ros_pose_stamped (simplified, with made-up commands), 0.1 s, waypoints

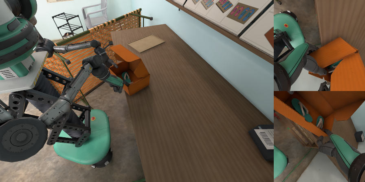R 379 -129 863, -20 -21 -96, 95 18 -24, 0, tips 38 83 86, 29 144 96, 5 40 64, -10 38 59, -21 38 54. L 416 90 841, 48 -85 -21, 11 -18 98, 81, tips 14 0 126, 20 -100 126, 4 -92 126, -13 -93 122, -28 -94 108. Base. Camera 410 -581 1369, 13 65 -75, 97 -25 -4
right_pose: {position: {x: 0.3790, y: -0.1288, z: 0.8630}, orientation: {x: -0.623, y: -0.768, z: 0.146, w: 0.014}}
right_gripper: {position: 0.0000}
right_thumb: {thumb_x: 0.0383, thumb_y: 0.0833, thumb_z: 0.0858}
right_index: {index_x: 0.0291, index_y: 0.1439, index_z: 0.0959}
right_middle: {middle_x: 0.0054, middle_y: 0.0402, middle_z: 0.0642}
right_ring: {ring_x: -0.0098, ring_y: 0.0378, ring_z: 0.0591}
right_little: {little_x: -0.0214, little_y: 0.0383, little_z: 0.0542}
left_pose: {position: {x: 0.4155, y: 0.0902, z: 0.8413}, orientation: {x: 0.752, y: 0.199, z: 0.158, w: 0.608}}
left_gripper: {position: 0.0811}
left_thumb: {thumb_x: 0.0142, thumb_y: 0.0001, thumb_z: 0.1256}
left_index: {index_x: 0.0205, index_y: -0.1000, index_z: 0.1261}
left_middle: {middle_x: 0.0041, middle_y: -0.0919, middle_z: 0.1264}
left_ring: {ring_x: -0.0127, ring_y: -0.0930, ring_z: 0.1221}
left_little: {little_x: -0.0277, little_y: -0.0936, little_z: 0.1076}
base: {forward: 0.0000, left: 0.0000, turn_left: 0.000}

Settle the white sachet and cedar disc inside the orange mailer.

right_pose: {position: {x: 0.3766, y: -0.1220, z: 0.8630}, orientation: {x: -0.622, y: -0.768, z: 0.151, w: 0.015}}
right_thumb: {thumb_x: 0.0385, thumb_y: 0.0827, thumb_z: 0.0862}
right_index: {index_x: 0.0250, index_y: 0.1529, index_z: 0.0839}
right_middle: {middle_x: 0.0054, middle_y: 0.0403, middle_z: 0.0642}
right_ring: {ring_x: -0.0099, ring_y: 0.0379, ring_z: 0.0589}
right_little: {little_x: -0.0212, little_y: 0.0382, little_z: 0.0543}
left_pose: {position: {x: 0.4152, y: 0.0900, z: 0.8412}, orientation: {x: 0.748, y: 0.199, z: 0.159, w: 0.613}}
left_gripper: {position: 0.0651}
left_thumb: {thumb_x: 0.0148, thumb_y: -0.0290, thumb_z: 0.1266}
left_index: {index_x: 0.0195, index_y: -0.0804, index_z: 0.1294}
left_middle: {middle_x: 0.0044, middle_y: -0.0792, middle_z: 0.1252}
left_ring: {ring_x: -0.0126, ring_y: -0.0864, ring_z: 0.1223}
left_little: {little_x: -0.0276, little_y: -0.0936, little_z: 0.1077}
base: {forward: 0.0003, left: 0.0002, turn_left: 0.001}
